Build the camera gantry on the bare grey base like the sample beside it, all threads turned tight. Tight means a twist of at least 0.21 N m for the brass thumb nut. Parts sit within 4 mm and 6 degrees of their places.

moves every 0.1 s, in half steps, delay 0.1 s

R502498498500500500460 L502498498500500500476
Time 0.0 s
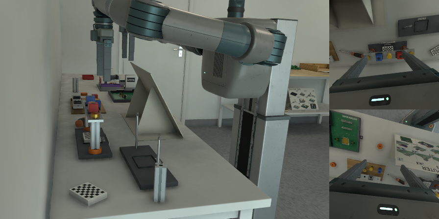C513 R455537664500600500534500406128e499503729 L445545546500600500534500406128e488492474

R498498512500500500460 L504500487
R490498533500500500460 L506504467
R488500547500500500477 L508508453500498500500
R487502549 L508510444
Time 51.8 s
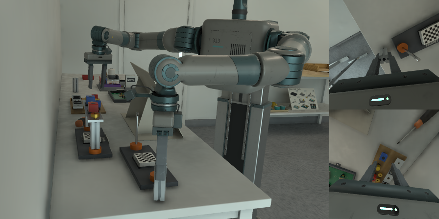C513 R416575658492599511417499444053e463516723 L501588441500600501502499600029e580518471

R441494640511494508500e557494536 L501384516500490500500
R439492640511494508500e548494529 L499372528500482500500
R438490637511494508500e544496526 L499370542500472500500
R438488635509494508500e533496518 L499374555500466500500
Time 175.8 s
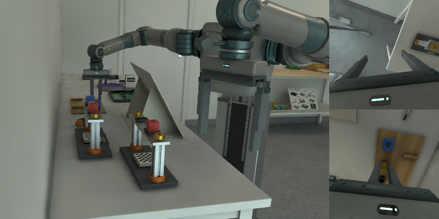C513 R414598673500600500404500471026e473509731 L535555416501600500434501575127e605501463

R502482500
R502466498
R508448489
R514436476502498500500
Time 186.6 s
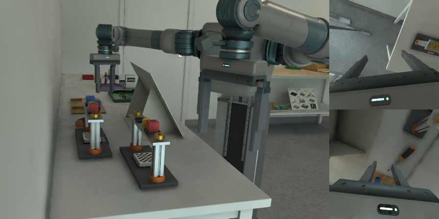C513 R433573622500600500413500450056e444510707 L535555416501600500434501575127e605502463

R445520643500534500500
R446524637500526502500
R455534618502518502500
R466542591502510502500
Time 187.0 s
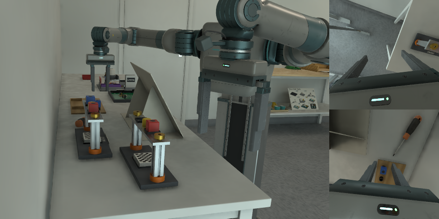C513 R424576644501600500405500468056e460510722 L535555416501600500434501575127e605502463

R480546557
R489544529e507506505
R498530512
hold
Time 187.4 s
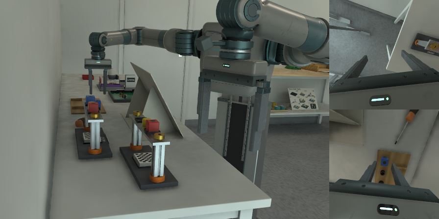C513 R419583656500600500404500472056e466509726 L535555416501600500434501575127e605502463

hold
hold
hold
hold
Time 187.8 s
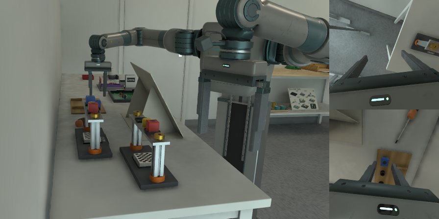C513 R419586656500600500404500472056e467510727 L535555416501600500434501575127e605502463

hold
hold
R503496496
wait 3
R504498501
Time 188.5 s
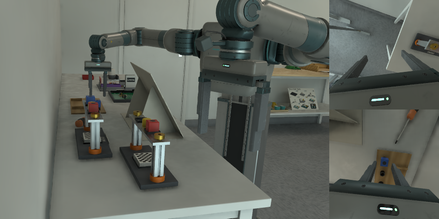C513 R419585656500600500404500472056e466510726 L535555416501600500434501575127e605502463

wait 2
R502512500
R500526500
R500544500
R502552500498500500500
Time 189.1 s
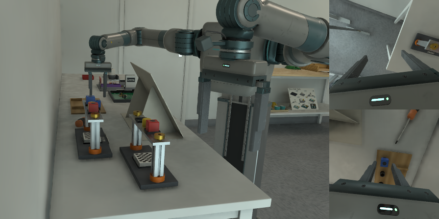C513 R419587656500600500404500472056e466510726 L535555416501600500434501575127e605502463

R502548500
R504536501
R502520500500500500500
hold
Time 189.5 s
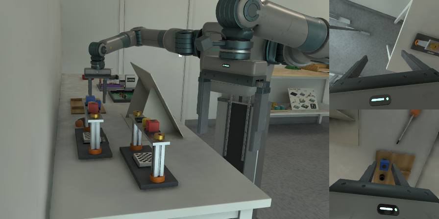C513 R419594655500600500404500472056e465510726 L535555416501600500434501575127e605502463

hold
R502498500500500500460
R502498500500500500460
R504496501500500500461
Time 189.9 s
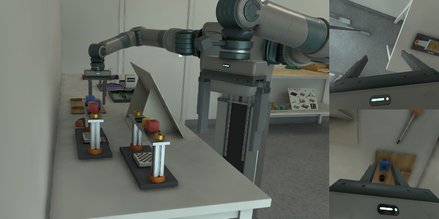C513 R419596656500600500404500472039e464509725 L535555416501600500434501575127e605502463

hold
R502494500
R502482500
R502468498e500506500
R508450489
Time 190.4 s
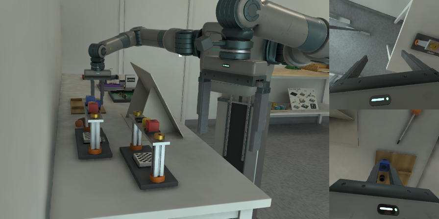C513 R419596656501600500404501472031e465509725 L535555416501600500434501575127e605502463

R514436476500498500500
R526432444500492500500
R539438413500486500500
R550450389500478500500e429506443
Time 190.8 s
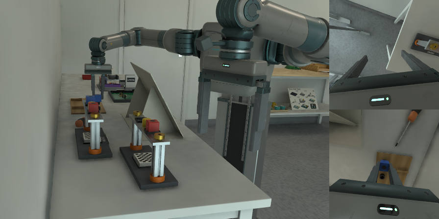C513 R420587652500600500404500471031e464510725 L535555416501600500434501575127e605502463

R556458376500470500500e417512431
R559464370500462500500
R559468368500458500500
R562470367498454500500
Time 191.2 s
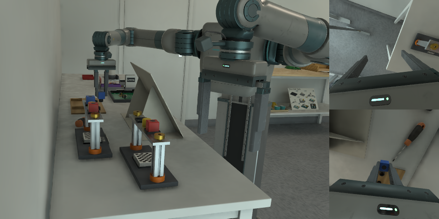C513 R427581636500600500408500460031e453511715 L535555416501600500434501575127e605502463

R562472367498452500500
R562472367498452500500
R562472367500452500500
R562472367500452500500
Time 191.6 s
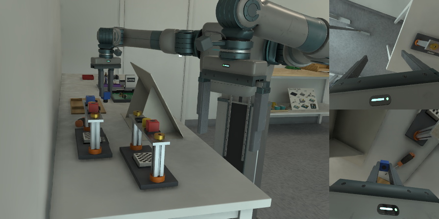C513 R437576613500600500423500436031e438511698 L535555416501600500434501575127e605502463

R562470367500452500500
R562470367500452500500e435492334 Le492502501
R562470367498452498500e448486331
R562470367498452500500
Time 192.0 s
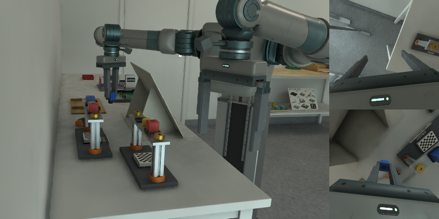C513 R446572592500600500442500418031e425511673 L535555416501600500434501575127e605502463

R562472367498452500500
R562472367500452500500
R562472367500452500500
R560470366498452500500
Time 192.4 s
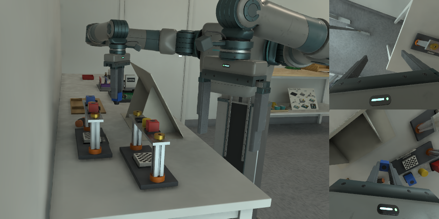C513 R456568570500600501465501406031e419509647 L535555416501600500434501575127e605502463

R562470367498452500500
R562470367498452500500e522482341
R562472367498452500500e531482343
R560472366498452500500e538480352
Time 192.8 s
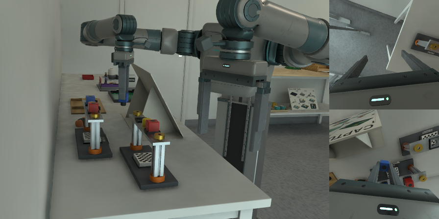C513 R464564552500600501488501401031e420507621 L535555416501600500434501575127e605502463

R559472368498454500500
R559472368498458502500
R559474368498462502500
R559482372498470502500
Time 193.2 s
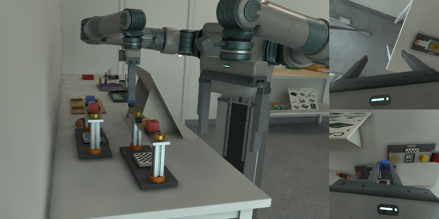C513 R474559528501600501516501401031e427503598 L535555416501600500434501575127e605502463

R553492381498480500500
R542508408498488500500
R529522438
R514526468
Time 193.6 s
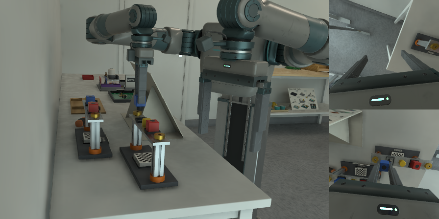C513 R483558509500600501530501405031e437502579 L535555416500600500434500575127e605502463

R506520487
R503512496
R502508500
R500504502
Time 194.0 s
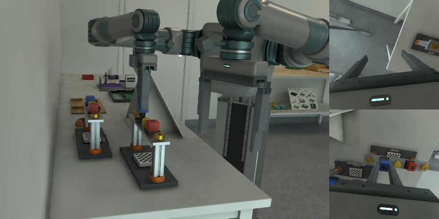C513 R485561504500600500531500405031e439504576 L535555416500600500434500575127e605502463

hold
hold
hold
hold
hold
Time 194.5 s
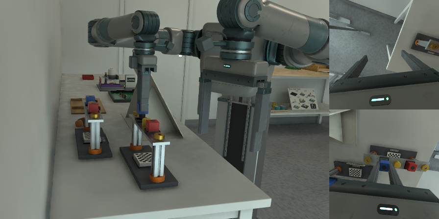C513 R485562504500600500531500405031e439505576 L535555416500600500434500575127e605502463

R501498504
R499498506
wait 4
R502500502
R504504503500498502500
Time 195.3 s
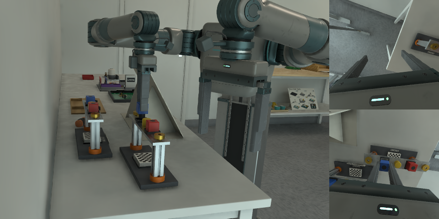C513 R484562505500600500531500405031e439505576 L535555416500600500434500575127e605502463

R504510503
R504512503
R501512504
R499512504
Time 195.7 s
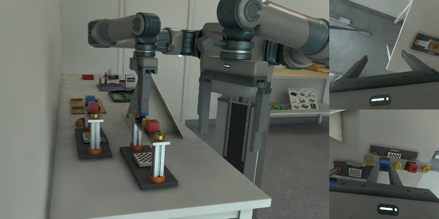C513 R485564505500600500531500405031e439506576 L535555416500600500434500575127e605502463

R500512502
R500512502
R500512502
R502514502
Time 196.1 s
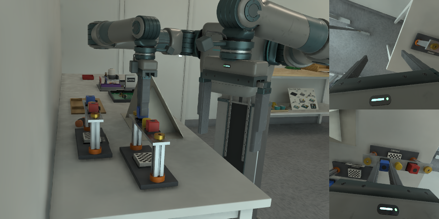C513 R485566505500600500532500405031e439507576 L535555416500600500434500575127e605502463

R502514502
R502514502
R500510502
hold
